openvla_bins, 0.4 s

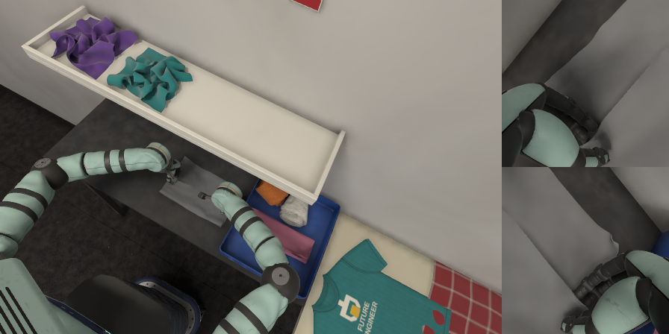R -94 154 984, -28 70 66, 39 -54 75, 21, tips 12 22 105, 18 56 105, 4 56 105. L -296 46 1012, -28 71 65, -37 55 -75, 20, tips 13 -24 104, 18 -56 106, 3 -56 105. Base. Camera 1776, 12 -45 -89

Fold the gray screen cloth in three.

133 118 135 153 140 124 79 128 126 128 128 130 128 128 130 128 134 119 134 152 141 126 79 128 131 128 128 125 128 128 126 128 128 128 128
